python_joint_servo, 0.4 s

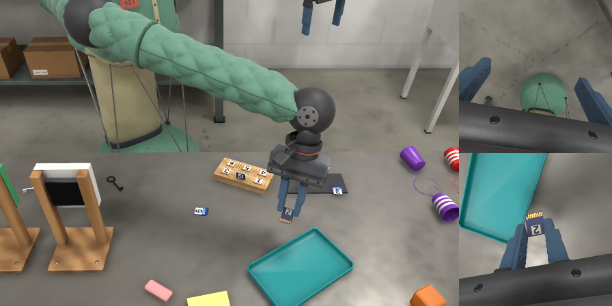R joints 100 11 -116 47 -82 80 -86, 1083 -138 94, 14 -24 -96, -87 -50 0, 23. L joints 110 51 -95 105 104 -97 54, 750 264 280, 0 0 -100, 0 -100 0, 110. Torso joints 492. Camera 1447 -563 681, -62 46 -63, 59 81 1
right.servo_j([1.749, 0.195, -2.033, 0.816, -1.437, 1.394, -1.500])
right.gripper.move(0.023)
left.servo_j([1.923, 0.892, -1.658, 1.827, 1.823, -1.692, 0.942])
left.gripper.move(0.110)
torso.move(0.492)

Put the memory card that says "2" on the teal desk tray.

right.servo_j([1.707, 0.071, -2.181, 0.661, -1.631, 1.339, -1.460])
right.gripper.move(0.000)
